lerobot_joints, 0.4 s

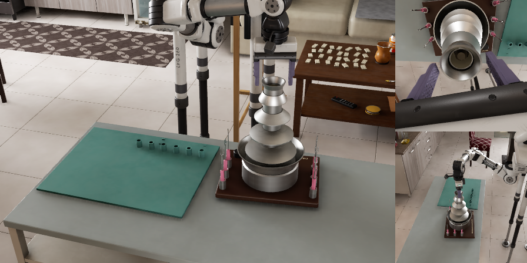R joints 10 118 -78 87 -62 101 68, 631 321 346, 0 0 -100, 26 -97 0, 80. Torso joints 668. Base. Camera 1972 572 1024, -80 -29 -53, -32 95 -4
{"j1.pos": 10.3, "j2.pos": 117.7, "j3.pos": -78.4, "j4.pos": 87.4, "j5.pos": -62.2, "j6.pos": 101.2, "j7.pos": 67.8, "grip.pos": 73, "t1.pos": 667.8, "forward.pos": 0.0, "left.pos": 0.0, "turn_left.pos": 0.0}

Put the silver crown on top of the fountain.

{"j1.pos": 13.3, "j2.pos": 118.1, "j3.pos": -71.5, "j4.pos": 91.2, "j5.pos": -60.3, "j6.pos": 105.3, "j7.pos": 71.7, "grip.pos": 91, "t1.pos": 667.3, "forward.pos": 0.1, "left.pos": 0.0, "turn_left.pos": 0.0}
